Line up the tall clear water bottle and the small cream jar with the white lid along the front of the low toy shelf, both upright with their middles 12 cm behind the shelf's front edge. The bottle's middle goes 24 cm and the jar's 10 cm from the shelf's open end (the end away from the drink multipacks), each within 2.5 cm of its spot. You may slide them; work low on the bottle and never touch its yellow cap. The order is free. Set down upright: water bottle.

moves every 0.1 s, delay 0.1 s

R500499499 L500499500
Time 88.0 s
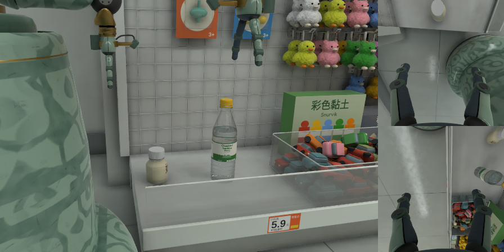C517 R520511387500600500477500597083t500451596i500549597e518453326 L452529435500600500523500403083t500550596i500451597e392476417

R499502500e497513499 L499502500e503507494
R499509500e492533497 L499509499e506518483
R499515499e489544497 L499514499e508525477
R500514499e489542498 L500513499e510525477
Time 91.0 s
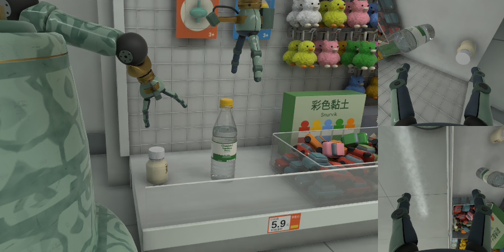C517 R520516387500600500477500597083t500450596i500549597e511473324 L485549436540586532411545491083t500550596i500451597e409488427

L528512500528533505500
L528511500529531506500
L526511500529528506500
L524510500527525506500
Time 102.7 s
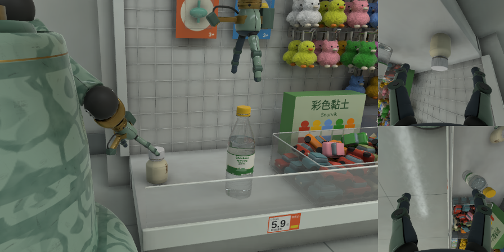C517 R520516387500600500477500597083t500450596i500549597e511473325 L468569433535577554416500554083t500550596i500451596e409492419

L507511509
L510520515
L512525519
L513525519
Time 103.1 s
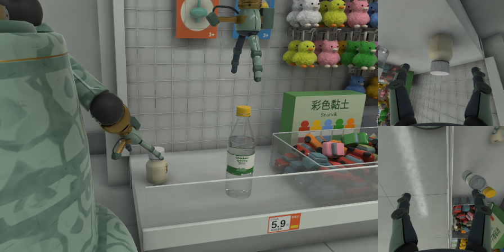C517 R520516387500600500477500597083t500450596i500549597e511473324 L471574437535576554416500554083t500550596i500451596e414494419

L512523517
L509517513
L505511508
L502505504
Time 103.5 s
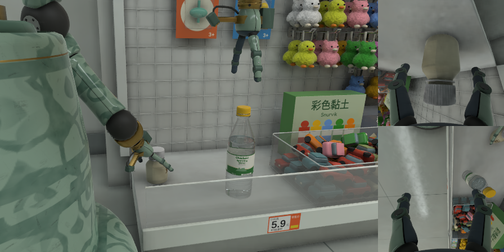C517 R520516387500600500477500597083t500450596i500549597e511473324 L476584444535576554416500554083t500550596i500451596e427498418

hold
L500499500
hold
Lt500496500i500507500
Lt500487500i500513500
Li500513500
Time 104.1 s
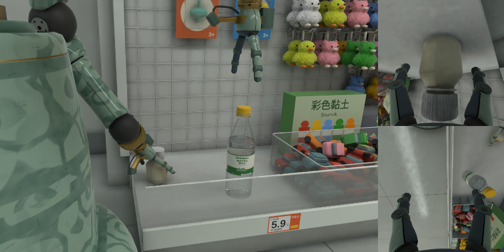C517 R520516387500600500477500597083t500450596i500549597e511473324 L477586445535576554416500554083t500549596i500452597e430498417

Lt500489500i500512500
Lt500493500i500512500
Lt500495500i500511500
Lt500496500i500505500
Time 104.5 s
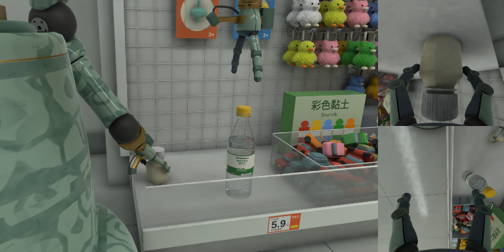C517 R520516387500600500477500597083t500450596i500549597e511473324 L477586445535576554416500554056t500535597i500468597e430498417

Lt500501500i500503500
Lt500498501i500511499
Lt500492501i500520497
Lt500488500i500521495
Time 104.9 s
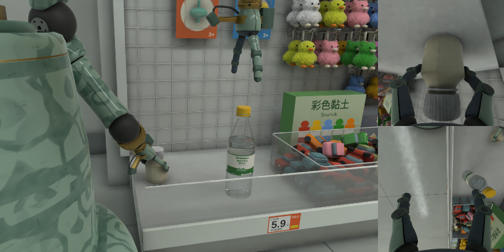C517 R520516387500600500477500597083t500450596i500549597e511473324 L477586445535576554416500554051t500534597i500472597e430498417

L500496500t500486499i500521495
L500493500t500481498i500523494
L500491500
L499491499t500483498
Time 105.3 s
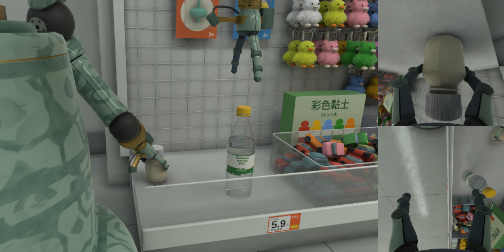C517 R520516387500600500477500597083t500450596i500549597e511473324 L477584445535576554416500554049t500534597i500474597e428498418

L500494500
hold
hold
hold
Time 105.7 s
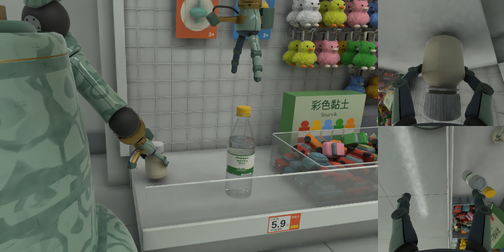C517 R520516387500600500477500597083t500450596i500549597e511473324 L477582445535577554416500554048t500533597i500474597e426497419

L503499494500502500500
L506499488500505500500
L511498482499509501500
L515498476499512501500
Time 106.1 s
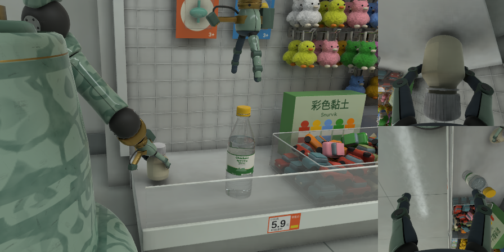C517 R520516387500600500477500597083t500450596i500549597e511473324 L479582442537577552419500558048t500533597i500474597e426497418

L518499471500514500500
L520499469500515500500
L520499468500516500500
L519499470500515499500
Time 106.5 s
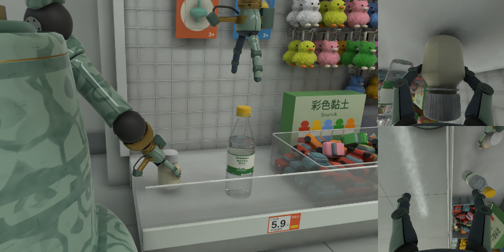C517 R520516387500600500477500597083t500450596i500549597e511473324 L487582429547577542433500574048t500533597i500474597e428498416

L515502477500512499500
L510505485501508499500
L504508492
L501507498
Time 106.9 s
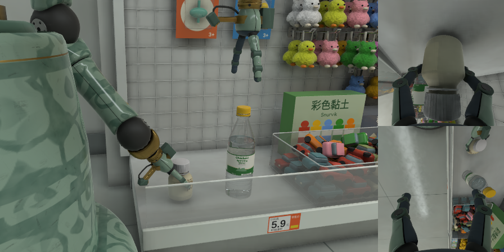C517 R520516387500600500477500597083t500450596i500549597e511473324 L493584420554576535446500584048t500533597i500474597e433500413

L500504499
hold
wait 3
Lt500488499i500519496
Lt500496500i500507499
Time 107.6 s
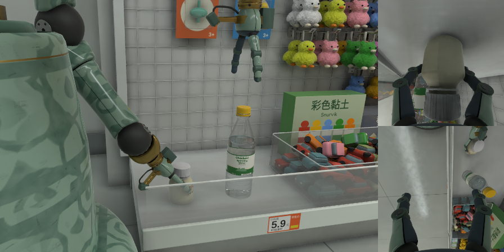C517 R520516387500600500477500597083t500450596i500549597e511473324 L493586420554577535446500584049t500533596i500474597e436500411

Lt500501500i500499500
Lt500503500i500497500
Lt500505500i500495500
Lt500514499i500480499
Lt500514500i500479500
Lt500509500i500484499
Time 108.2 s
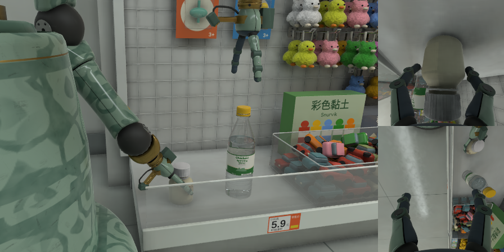C517 R520516387500600500477500597083t500450596i500549597e511473324 L493586420554577535446500584072t500544596i500461598e436500411

Li500494499
hold
L499498500
L496494498
L492488496
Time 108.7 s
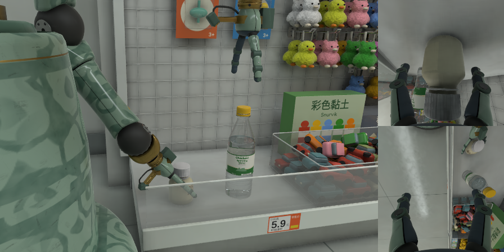C517 R520516387500600500477500597083t500450596i500549597e511473324 L493585420554577535446500584083t500550596i500450597e435500411

L488480493
L485473490e471493513
L483466489
L483462489
